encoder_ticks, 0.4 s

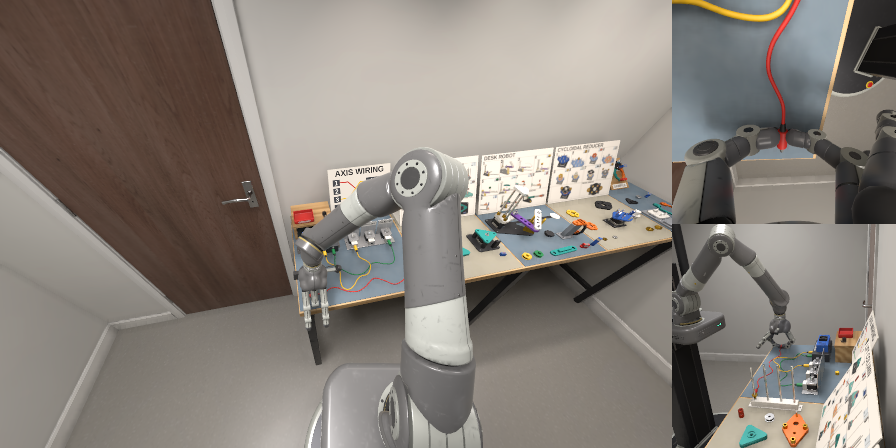R joints 5 43 41 119 -49 42 -140, 434 247 856, -9 5 -99, -98 -21 8, 6, tips 0 -17 157, 30 120 161, 0 12 159, -30 119 162. Torso joints 782. Camera 22 157 1654, 71 0 -71, 1 -100 0
2104,2535,2519,3404,1486,2522,451,6,0,-17,157,30,120,161,0,12,159,-30,119,162,782

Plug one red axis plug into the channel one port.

2115,2529,2535,3392,1500,2559,426,0,0,-4,148,30,106,171,0,-10,146,-30,107,170,782
